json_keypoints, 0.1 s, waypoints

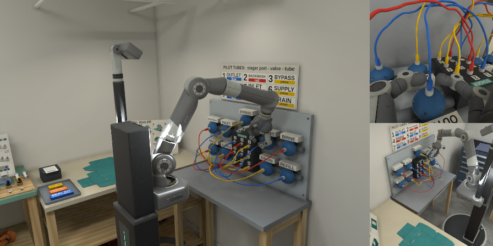R 610 -109 307, 8 34 -94, 0 94 34, 16, tips 0 -20 158, 30 125 157, 0 18 160, -30 124 157. Base. Camera -611 -1155 810, 56 80 -23, 81 -58 -4
{"arm": {"points": [600.7, -149.9, 419.2, 609.9, -125.5, 300.7, 610.0, -92.1, 312.9], "thumb": [0.0, -20.4, 157.8], "index": [30.3, 124.6, 156.8], "middle": [0.0, 18.4, 160.2], "ring": [-30.3, 124.5, 157.2]}, "base": [0.0, 0.0, 0.000]}

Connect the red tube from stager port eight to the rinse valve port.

{"arm": {"points": [606.5, -141.1, 400.2, 616.3, -118.2, 281.4, 616.4, -84.6, 293.3], "thumb": [0.0, -20.3, 157.8], "index": [30.3, 124.7, 156.7], "middle": [0.0, 18.5, 160.3], "ring": [-30.3, 125.0, 157.2]}, "base": [0.4, 0.0, -0.001]}
